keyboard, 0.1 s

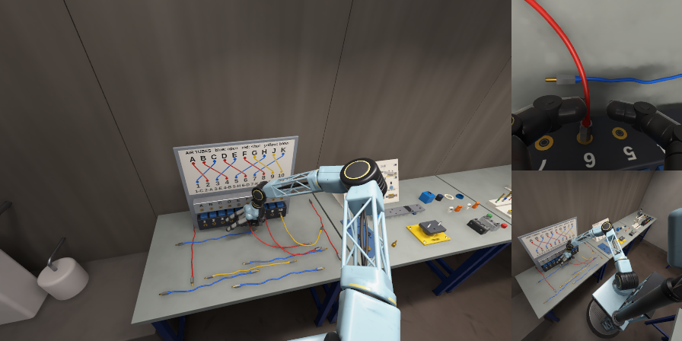R -41 925 753, -27 96 3, -93 -25 -26, 19, tips 0 -22 158, 30 124 157, 0 20 160, -30 125 157. Base. Head -9 36. Camera 1004, 0 58 81, 100 0 0

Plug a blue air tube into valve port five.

> a15 r10 s16 q3 l1
